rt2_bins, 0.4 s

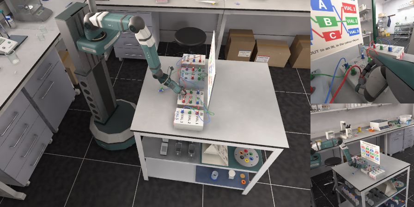R 716 6 47, 55 51 -66, 68 -74 0, 1, tips 18 35 106, 18 58 108, 6 45 63. Base. Camera 1007 -1030 1173, -30 58 -76, 91 41 -5

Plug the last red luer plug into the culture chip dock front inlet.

0 128 128 128 128 128 128 231 127 114 134 126 143 134 128 128 128 128 128 128
